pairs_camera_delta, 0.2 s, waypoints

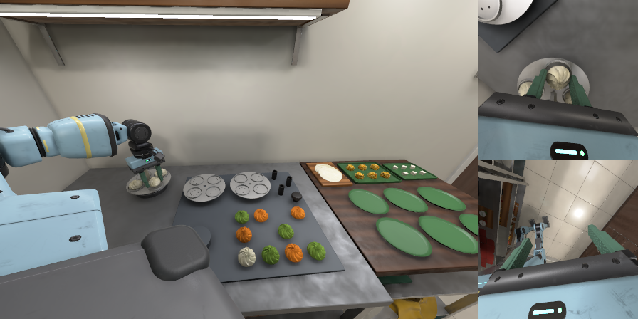R 399 268 -132, 0 85 52, 66 39 -64, 110. L -339 85 633, 0 85 52, -66 40 -64, 44. Base. Head 49 32. Camera 1313, 0 -85 -52

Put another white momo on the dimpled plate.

R: position x=+0 y=+0 z=+0 | L: position x=-1 y=+7 z=+6 rotation rx=+0.4 ry=-0.3 rz=+0.4 grip=+10 | base forward=+0 left=+0 turn_left=+0.0 | head pan=-0.5 tilt=+0.0
